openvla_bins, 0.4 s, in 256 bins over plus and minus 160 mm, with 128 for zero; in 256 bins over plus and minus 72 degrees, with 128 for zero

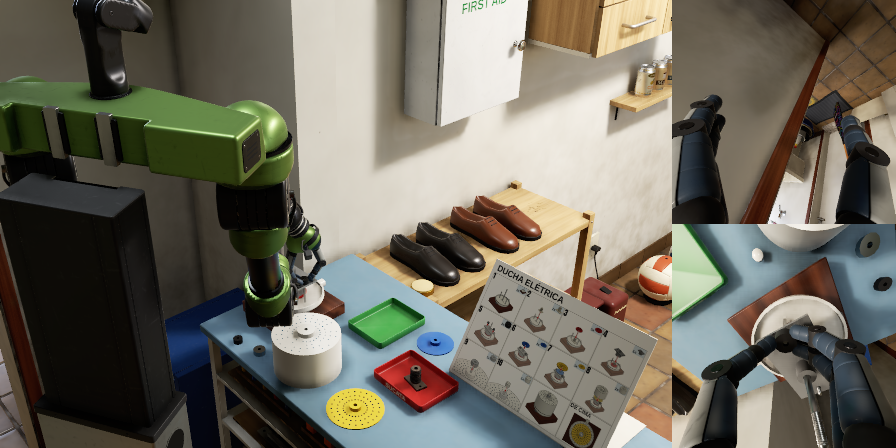R -82 140 2056, 1 87 49, -96 15 -25, 14, tips 0 -16 144, 12 15 145, -12 15 146. L -836 -44 2184, -20 56 81, -37 72 -59, 126, tips 0 75 145, 12 -74 147, -12 -74 147. Base. Camera 2129, -2 -87 -49

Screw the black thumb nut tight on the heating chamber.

128 128 128 128 121 123 35 128 116 131 128 136 130 128 137 130 128 128 128 128 128 128 255 128 128 128 128 128 128 128 128 128 128 128 128
